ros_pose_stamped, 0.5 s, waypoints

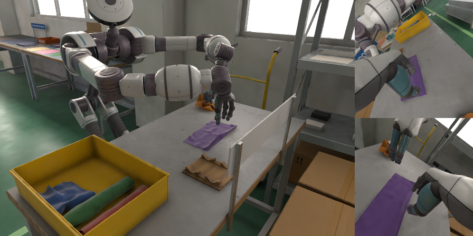R 868 29 956, -6 -1 -100, -3 100 -1, 48, tips 22 23 153, 30 92 155, 6 92 155. L 727 148 991, 1 0 -100, -19 98 0, 47, tips 21 -24 153, 30 -92 154, 6 -92 154. Base. Camera 1386 -961 1465, -56 71 -42, 78 62 1
right_pose: {position: {x: 0.8675, y: 0.0292, z: 0.9555}, orientation: {x: 0.013, y: -1.000, z: 0.003, w: 0.028}}
right_gripper: {position: 0.0483}
right_thumb: {thumb_x: 0.0215, thumb_y: 0.0235, thumb_z: 0.1533}
right_index: {index_x: 0.0298, index_y: 0.0921, index_z: 0.1550}
right_middle: {middle_x: 0.0059, middle_y: 0.0922, middle_z: 0.1546}
left_pose: {position: {x: 0.7273, y: 0.1483, z: 0.9913}, orientation: {x: -0.095, y: 0.995, z: 0.001, w: 0.005}}
left_gripper: {position: 0.0472}
left_thumb: {thumb_x: 0.0211, thumb_y: -0.0243, thumb_z: 0.1530}
left_index: {index_x: 0.0299, index_y: -0.0918, index_z: 0.1542}
left_middle: {middle_x: 0.0057, middle_y: -0.0920, middle_z: 0.1545}
base: {forward: 0.0000, left: 0.0000, turn_left: 0.000}

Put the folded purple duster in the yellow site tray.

right_pose: {position: {x: 0.8651, y: 0.0316, z: 0.9171}, orientation: {x: 0.016, y: -0.999, z: 0.003, w: 0.028}}
right_gripper: {position: 0.0481}
right_thumb: {thumb_x: 0.0215, thumb_y: 0.0236, thumb_z: 0.1533}
right_index: {index_x: 0.0298, index_y: 0.0920, index_z: 0.1550}
right_middle: {middle_x: 0.0060, middle_y: 0.0928, middle_z: 0.1546}
left_pose: {position: {x: 0.7523, y: 0.0370, z: 0.9544}, orientation: {x: -0.025, y: 0.999, z: 0.002, w: 0.023}}
left_gripper: {position: 0.0474}
left_thumb: {thumb_x: 0.0212, thumb_y: -0.0240, thumb_z: 0.1530}
left_middle: {middle_x: 0.0058, middle_y: -0.0921, middle_z: 0.1544}
base: {forward: 0.0001, left: 0.0000, turn_left: 0.000}
